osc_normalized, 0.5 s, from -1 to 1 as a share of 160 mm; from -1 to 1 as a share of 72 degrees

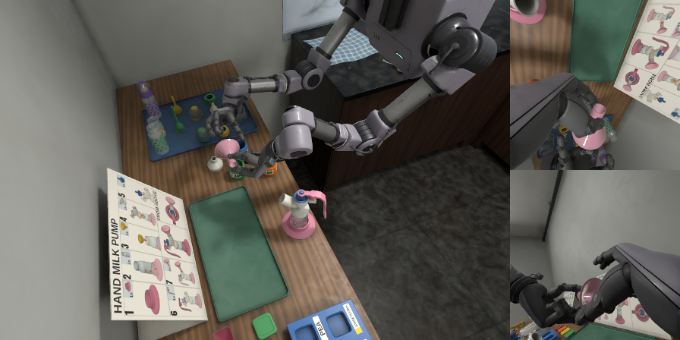R 648 41 1058, -1 99 -10, 75 8 65, 96, tips 15 -9 124, 26 102 126, 5 102 125, -11 40 66, -27 37 60. L 666 132 1038, 76 -64 -6, -2 -12 99, 17, tips 15 -31 124, 22 -63 125, 5 -64 125, -12 -42 56, -28 -40 51. Base. Camera 749 708 1733, -15 -59 -79, -94 34 -7

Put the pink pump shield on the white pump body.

[0.021, 0.014, 0.001, 0.020, -0.012, -0.016, -1.00, 0.000, 0.000, 0.000, 0.000, 0.000, 0.000, 0.000, 0.000, 0.000, 0.000, 0.000, 0.000, 0.000, 0.000, 0.000, -0.091, -0.018, 0.083, -0.131, 0.042, 0.039, 0.95, 0.000, 0.000, 0.000, 0.000, 0.000, 0.000, 0.000, 0.000, 0.000, 0.000, 0.000, 0.000, 0.000, 0.000, 0.000, 0.000, 0.000, 0.000]
